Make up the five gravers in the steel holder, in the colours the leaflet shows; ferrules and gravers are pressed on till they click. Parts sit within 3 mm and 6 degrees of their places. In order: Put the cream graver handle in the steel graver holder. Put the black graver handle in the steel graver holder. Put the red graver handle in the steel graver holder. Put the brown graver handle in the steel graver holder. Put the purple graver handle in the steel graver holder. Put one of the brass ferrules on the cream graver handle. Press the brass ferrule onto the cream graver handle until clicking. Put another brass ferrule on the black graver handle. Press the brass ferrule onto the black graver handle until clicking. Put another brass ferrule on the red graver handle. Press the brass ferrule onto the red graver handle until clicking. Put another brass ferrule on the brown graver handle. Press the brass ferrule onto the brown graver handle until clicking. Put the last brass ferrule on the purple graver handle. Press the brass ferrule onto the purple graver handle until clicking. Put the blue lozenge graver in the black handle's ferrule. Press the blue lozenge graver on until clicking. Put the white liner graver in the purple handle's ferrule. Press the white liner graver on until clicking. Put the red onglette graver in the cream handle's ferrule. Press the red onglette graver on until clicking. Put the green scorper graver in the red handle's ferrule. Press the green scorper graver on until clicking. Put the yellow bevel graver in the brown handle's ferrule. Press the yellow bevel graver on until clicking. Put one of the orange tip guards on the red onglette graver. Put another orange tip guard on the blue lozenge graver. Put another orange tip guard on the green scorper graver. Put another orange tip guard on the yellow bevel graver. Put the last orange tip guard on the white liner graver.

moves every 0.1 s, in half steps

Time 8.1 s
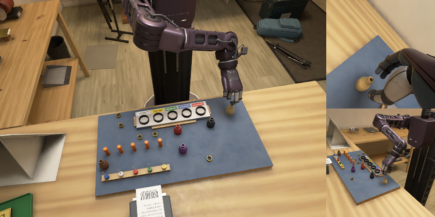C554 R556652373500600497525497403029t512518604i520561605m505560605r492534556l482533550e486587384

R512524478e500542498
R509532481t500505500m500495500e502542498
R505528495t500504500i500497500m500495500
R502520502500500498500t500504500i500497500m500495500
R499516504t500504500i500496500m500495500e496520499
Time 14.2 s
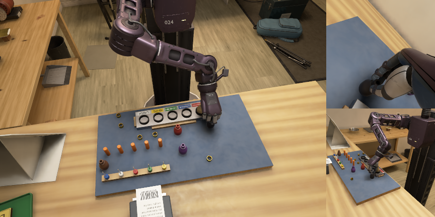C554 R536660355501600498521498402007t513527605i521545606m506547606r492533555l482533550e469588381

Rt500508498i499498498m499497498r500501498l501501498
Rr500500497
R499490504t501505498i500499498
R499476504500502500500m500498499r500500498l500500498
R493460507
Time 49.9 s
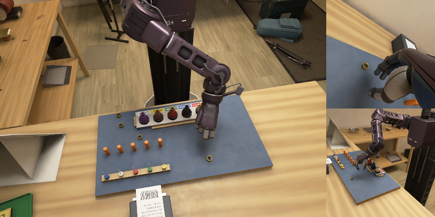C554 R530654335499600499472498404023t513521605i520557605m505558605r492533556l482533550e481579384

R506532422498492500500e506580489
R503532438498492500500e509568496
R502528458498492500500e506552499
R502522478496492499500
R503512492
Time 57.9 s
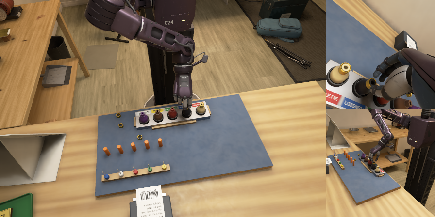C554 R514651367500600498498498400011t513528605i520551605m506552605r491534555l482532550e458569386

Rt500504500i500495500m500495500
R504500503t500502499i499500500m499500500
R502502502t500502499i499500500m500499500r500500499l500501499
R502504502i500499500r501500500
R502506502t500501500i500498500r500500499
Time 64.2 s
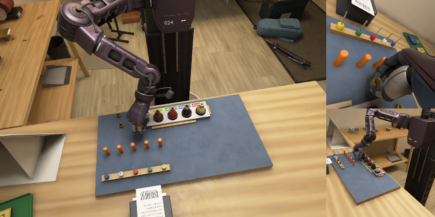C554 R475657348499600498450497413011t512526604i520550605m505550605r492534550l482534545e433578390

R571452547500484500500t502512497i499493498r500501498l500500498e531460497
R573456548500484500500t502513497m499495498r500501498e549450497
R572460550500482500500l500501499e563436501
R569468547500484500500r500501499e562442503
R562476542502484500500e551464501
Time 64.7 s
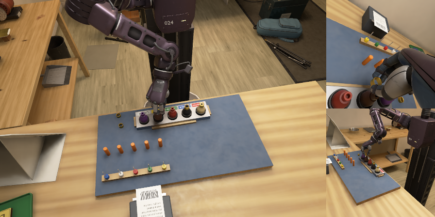C554 R493647360499600497464497407010t512527605i521550606m505550605r492535548l482535543e447565390

R549488533502484500500e531482499
R531502522500484500500
R516508513500488500500
R507504505
R504500503
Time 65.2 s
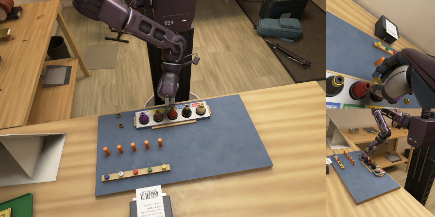C554 R500646365499600498475497403010t512527605i521550606m505550605r492535548l482535543e452563389

hold
hold
R502510500
R504520499
R504524501
R502522500
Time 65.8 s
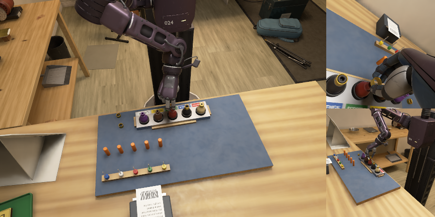C554 R501650364499600498474498403010t512527605i521550606m505550605r492535548l482535543e453566388

R502516502
R502510502
R502506502
hold
hold
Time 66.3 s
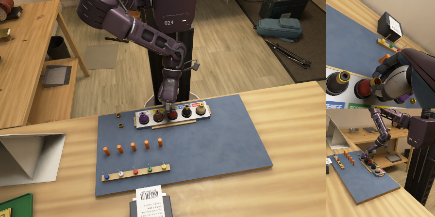C554 R500653364499600498475497403010t512527605i521550606m505550605r492535548l482535543e453568387

hold
R502502502
R502508502
R502510502i498492497r500501499
R502506502
R502502500
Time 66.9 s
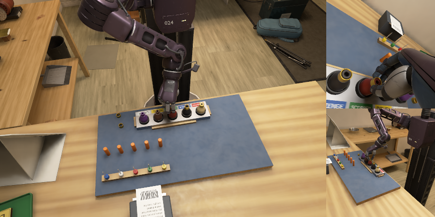C554 R500654364499600498475498403010t512527605i520550605m505550605r492536547l482535543e453569387

hold
hold
hold
R504498503t501506498i499496499m500498499
Rt500501500i500499500m500499500
R502496502t500498500i500502500m500502500
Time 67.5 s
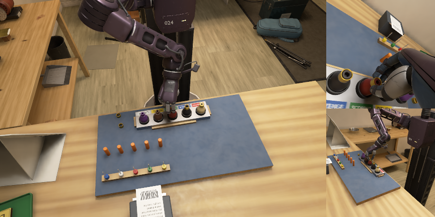C554 R501654364499600498475497403011t512526605i520550606m505550605r492536547l482535543e453570387

R502492502t500496500i500504500m500504500
R501484504e499484506
R499478506i500503500m500502500e497480508
R499484506t501500500r500498502l500499503e495486505
R502494502r500498505
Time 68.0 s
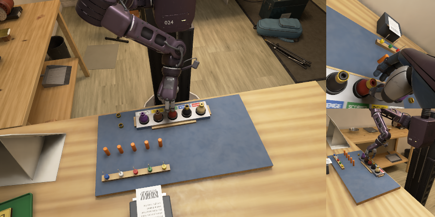C554 R500651365499600498474497403019t512522605i520555606m505554605r492535547l482535544e453566388

Rr500499504l501498503
Rt500501500r500500503l501499504
Rt500506500i500494500m501496501r500500505l500499504
R504498503l500500503
Rt500506499i500494499m500495500
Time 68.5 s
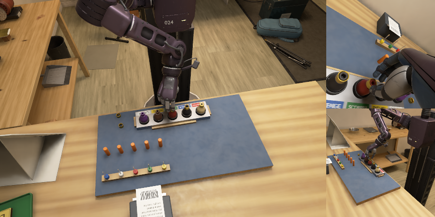C554 R500651365499600498475498403011t513527605i520551606m505551606r492534555l482533550e453566388

Rt500502499i499498499m500499499
R502500500t500502499i499499499m500499499r500500499
R502502500t500503500i500498500m500497500r499500500
Rt500499500i500501500m500499500
R504504503t500499500i500501500r500500499l500500499
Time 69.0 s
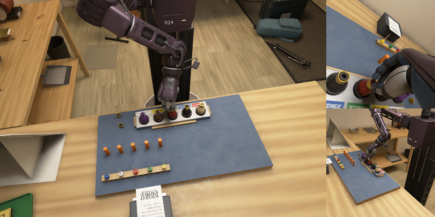C554 R500651365499600498474498403004t513531604i520548605m505548605r491534555l482533550e453567388

R504508503t500501500i500499500m500499500r501500500l501500500
R502516502t500501500i500500501m500499500
R502522502r500500499
R501524504i500501500l500500499
R502528502
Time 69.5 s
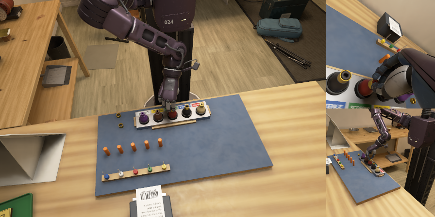C554 R501653365499600496475496403003t513531604i520548605m505546603r492534554l483533550e454568387

hold
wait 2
R500526502
hold
R500524500m500503503
R500510500t500495501i500502500m500505503
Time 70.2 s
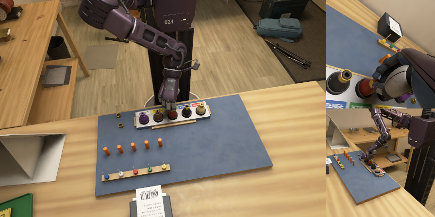C554 R501653365499600496475496403001t512533603i520549605m505545602r492534554l482533549e454569387

R500496502t500491501i500505500m500510503r500500501l500500501
R500488500t500489501i500508500m500513503
R500484502t500492501i500507500m500512502e497484508
R497478504i500504500r500500501e494480509
R489474502m500501500e484480511
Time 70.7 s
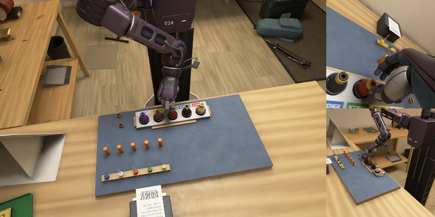C554 R500650365499600498475497403023t512522604i520557605m505558605r492534555l482533550e452566388

R466476496e458482517
R441482491e435488523
R414492491e411498531
R398504490e398512536
R392516489500500500500e380540544
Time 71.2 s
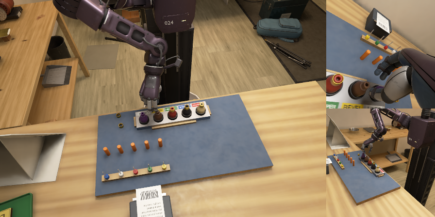C554 R483647362499600498475497403023t512521605i520557605m505557605r492534556l482533550e434564395

R395524487e375568551
R397532487e382584560
R399536488e394586568
R414538491e422576561
R432540492e446564551
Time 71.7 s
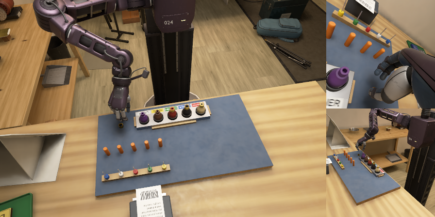C554 R456655359500600498475498403023t512521605i520557605m505557605r492534556l482533550e406584410

R458536495e470550533
R478530496e485532516
R494516499e493514507
hold
hold
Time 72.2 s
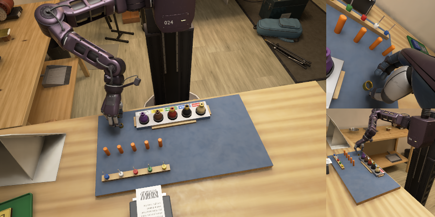C554 R449661358499600498475498403023t512521605i520557605m505557605r492534556l482533550e402591415

hold
R500512498
R499526496e498524500
R498532498e500526498
R500530500
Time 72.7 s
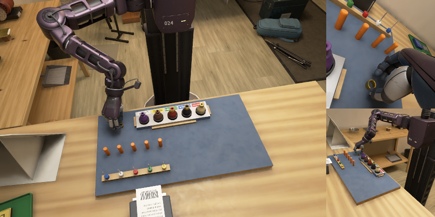C554 R449666357499600498475498403023t512521605i520557605m505557605r492534556l482533550e402595414

R502522500
R504514501
R502506502
hold
hold
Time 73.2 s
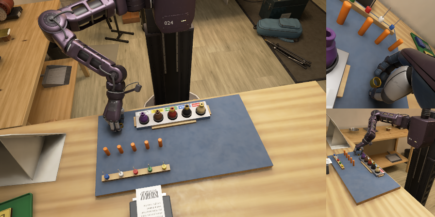C554 R449669357499600498475498403023t512521605i520557605m505557605r492534556l482533550e403596413

hold
Rt500506500i500496500m500495500
hold
Ri500496500m500495500
Rt500505500i500496500m500495500
Rt500503500i500495500m500495500
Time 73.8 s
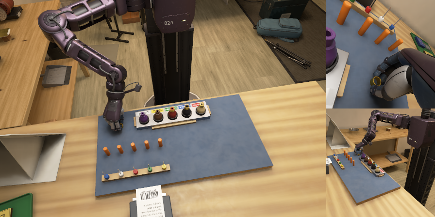C554 R449669357499600498475498403013t512527605i520553605m505552605r492534556l482533550e403596413

Rt500502500i500499500m500499500
R502500500t501507498i499498499m500499499r500500499
Rt501512496i499497498m500497498r500500497l500500498
Rt502513495i499495498m500495497l501500498
Rt501511496i499494498
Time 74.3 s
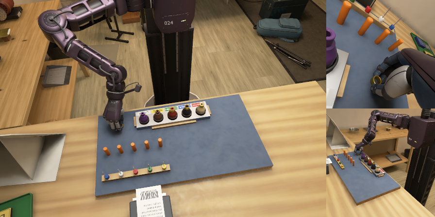C554 R449669357499600498475498403010t513529604i520553605m505551605r492534553l482533548e403596413

R502492500t501511497i499492498m500494498r500500498l501500498
R504482501r500500498
R510466502500498500500r500500498l500500498
R522450504500496500500
R537440507t501512496r500500498l500500498
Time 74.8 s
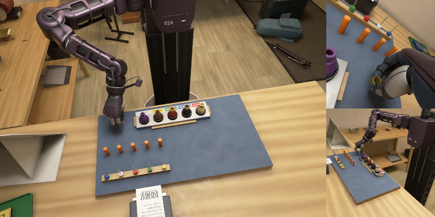C554 R452661358500600497476497403010t513528605i521552605m505550605r492534551l482533546e402594414

R557436510500498500500
R571436511500496500500e531466465
R579442510500496500500r500501498l500501499e543460455
R587450512500496500500e558446447
R591460514e571434446
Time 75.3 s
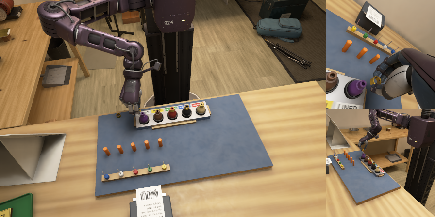C554 R471646360500600497479497402010t513529605i521552605m505550605r492534548l482534544e412584404

R585472513500496500500e582428452
R577486512r499501499l500501499e582436460
R557500510502498500500e566460471
R533512506502498500500e538488482
R516514503500496500500
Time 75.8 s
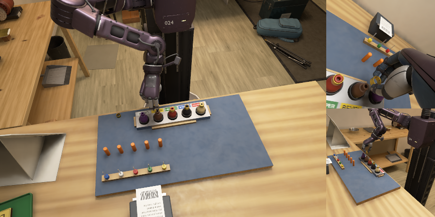C554 R486645362499600498481498402010t513529605i521552605m505550605r491535547l482535543e430571394

R506508503
hold
hold
hold
R500512502
R498522502
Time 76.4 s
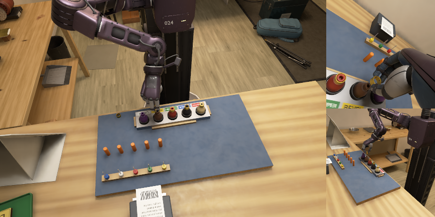C554 R486647363500600498482498402010t513529605i521552605m505550605r491535547l482535543e430573393

R500524502
R502520502
R502516502
R502512502
hold
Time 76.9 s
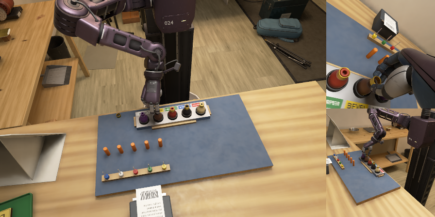C554 R486652363500600498482498402010t513529605i521552605m505550605r491535547l482535543e431576392

hold
hold
R502504500
R502508500
R502508502
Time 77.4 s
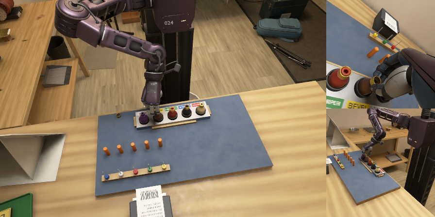C554 R486653363500600498482498402010t513529605i521552605m505550605r491535547l482535543e431577392

R502506502
R502504502
hold
hold
Rt501509497i499495498m500496498r500501500
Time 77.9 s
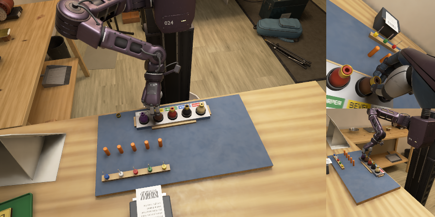C554 R486654363500600498482498402010t513529605i521552605m505550605r491535547l482535543e431578391

R502496500t500503499i500498499m500499499
Rt500499500i500501500m500501500r500499500
R502494502t500497500i500503500m500503500r500499500
R502484502t500497500i500504500m500503500
R502478502e499480506
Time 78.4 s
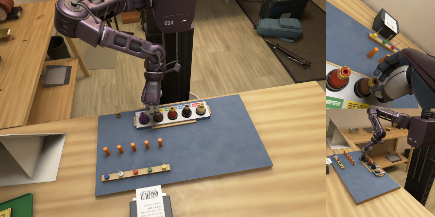C554 R486652363500600498482498402017t512525605i521556605m505553605r491535547l482535543e431577392

R502482502t500498500i499500500m500502500r500500501l500500501
Rr500500503l501498502
Rr500499503l500498504
Rr500499505l500499503
Rt500506500i500496500m500495500r500499506l500500505
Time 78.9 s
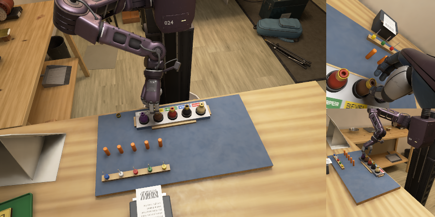C554 R486651363500600498482498402018t512524605i520555605m505555605r492534552l482533547e431575392

R504500501
Ri500496500m500495500
Rt500504500i500496500m500495500
Rt500503500i500496500
Rt500501500i500499500m500499500
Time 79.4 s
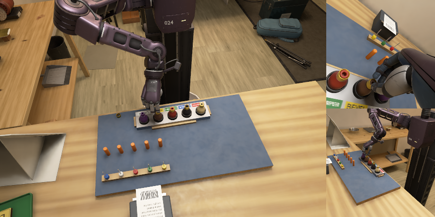C554 R486651363500600498482498402004t512531605i520549605m505547605r492533556l482533550e431575392

Rt500502500m500499500r500501499
Rt500501500i500498500r500501500
hold
R502500502
R502502502
R502506502
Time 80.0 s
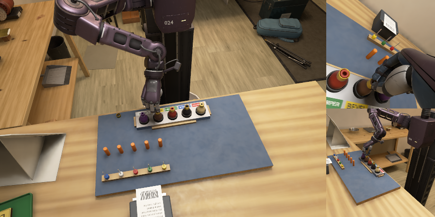C554 R486651363500600498482498402002t513532605i520547605m505546605r492534555l482533550e431575392

R502510500
R502516500
R502522502
R501526504
R501530504m500502501
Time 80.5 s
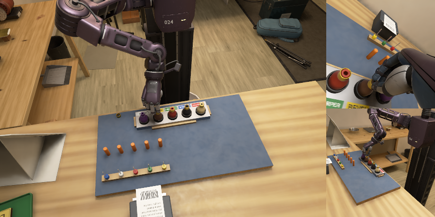C554 R486652362500600496482496402000t512533605i520545605m505545604r492534555l482533550e432577392

R502530502
Rt501499500m501502502
hold
Rm501503502
R502526502t501492500i501509502m501511503
R501514504t501486499i502516501m501518502
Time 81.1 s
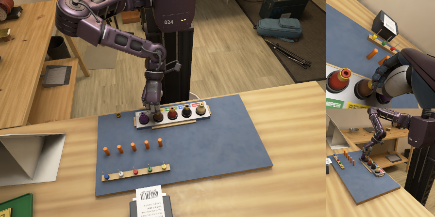C554 R487653363500600496482496402004t513530604i519547604m506547604r492534555l482533550e432577391

R500500502t501484499i501518501m501520502
R500492498t500491500i501516501m500518502
R500488500t500499501i500507501
R495480503500502500500t500503501i499497500m499498500
R487476506500504500500i499494500m499492500e485482514
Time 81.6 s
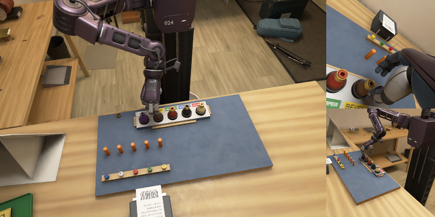C554 R485650363500600497481497402030t513520604i520562606m506564606r492534555l482533550e430575393

R461482511500504500500e463486526
R436492515500504500500e436498541
R411504519500504500500i500499500m500498499e414514558
R397514520500506500500e408528571
R394524522500506500500e402550584
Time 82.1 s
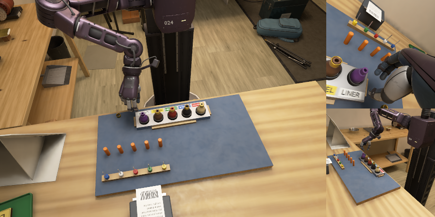C554 R464650367500600497477498403024t513521604i520558606m505557605r492534555l482533550e413576405

R398532522500506500500e408576593
R413540519500506502500e423578588
R430542516e451560570
R458538509500504502500e472544544
R481530503500504500500
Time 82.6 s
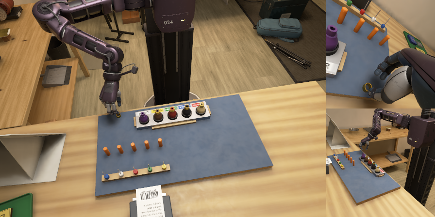C554 R446660370500600497473497404024t513521604i520558606m505557605r492534555l482533550e396592424

R494518501500504500500
hold
hold
hold
R500512498
R499526496e501514494
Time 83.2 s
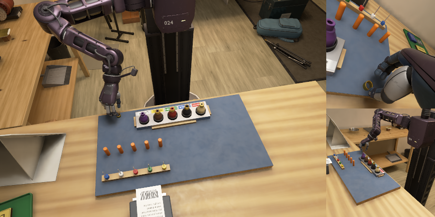C554 R445662370500600497472497404024t513521604i520558606m505557605r492534555l482533550e396594424

R501532496
R502530498
R502522500
R502514500
R502506502
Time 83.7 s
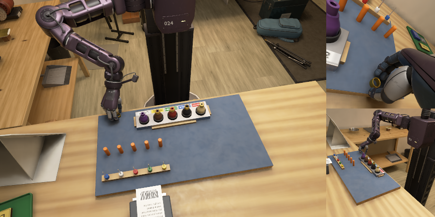C554 R445669370500600498472498404024t513521604i520558606m505557605r492534555l482533550e397597422

hold
R502500500
hold
Rt500504500i500494500m500496500
hold
Rt500505500i500494500m500496500
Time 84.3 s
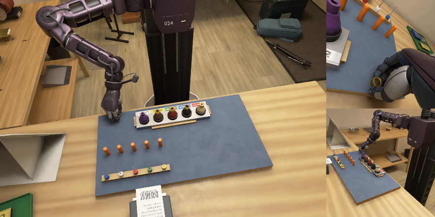C554 R445669370500600498472498404016t513524604i520553606m505554605r492534555l482533550e397597422

Rt500504500i500494499m500496500
Rt499504500i500494499m500496500
Rt500499500i500499500m500496501
Rm500495500
Rt500506498i499497499m500499499
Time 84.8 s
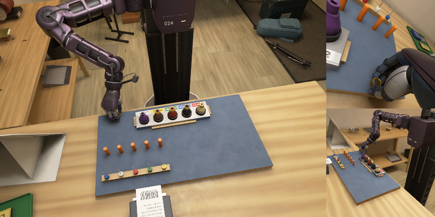C554 R445669370500600497472498404013t513524605i520550606m505549606r492534555l482533550e397597422

Rt501512497i499495498m500499498r500500498l500500499
Rm500499498l501500498
R502498500m500497499r500500498
R504488501i499494498m500496498r500500498l501500498
R506474501500498500500r500500498l500500498
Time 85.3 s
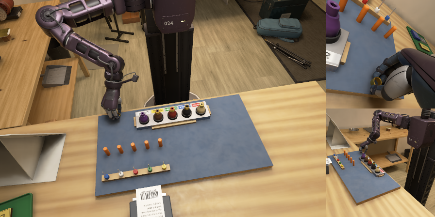C554 R445668370500600497472497404011t513527604i520550605m505551605r492534553l483533548e397597422

R517460497500496500500r500500498
R530448491500494502500r500500498l500500498
R550440485r500500498
R563436479500496500500r500500498l500501498
R573440477502494500500r500500498
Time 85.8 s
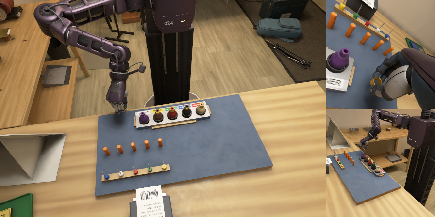C554 R456653366500600497476497403011t513527604i520550605m505550605r492534550l482534545e401592417

R576446475t501511497i499493498m500495498r500501498l500501498e552458436
R571458478500496500500e557448441
R562470481500494500500t501512496r500501499e551448454
R545488488500494500500r500501499l500501499e540468469
R528502493
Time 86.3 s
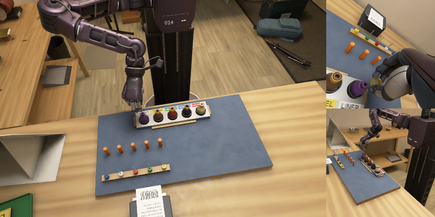C554 R472646361499600498481498402010t513527604i521550606m506550605r492535548l482535543e414580403

R513506498498498500500
hold
hold
hold
R502510500
